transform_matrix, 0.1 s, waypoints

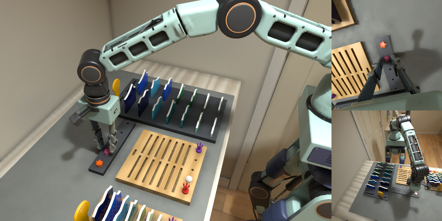R 649 242 67, 0 -1 -100, 100 1 0, 30. Base. Camera 308 710 688, 23 -72 -65, -94 -34 4
matrix: -0.010 1.000 0.001 0.649 1.000 0.010 -0.006 0.242 -0.006 0.001 -1.000 0.067; gripper: 0.030
base: 0.000 0.000 0.000

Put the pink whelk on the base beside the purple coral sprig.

matrix: -0.014 1.000 -0.005 0.649 1.000 0.014 -0.004 0.242 -0.004 -0.005 -1.000 0.052
